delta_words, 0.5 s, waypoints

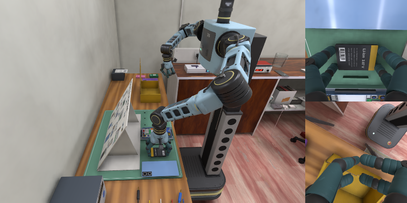R 130 535 1211, 12 99 8, 55 0 -84, 0, tips 1 0 133, 19 13 106, -19 13 105, -19 -12 105. L 40 651 560, 0 100 0, -100 0 -6, 72, tips 19 45 131, 19 -43 131, -19 -43 132, -19 44 132. Base. Camera 676, 1 54 84, 100 -2 0

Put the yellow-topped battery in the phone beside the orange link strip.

R right 0t500500500i500500500m500501500r500501500 L up 14 away 1 close 17t500494500i500509500m500509500r500492500 B500500500
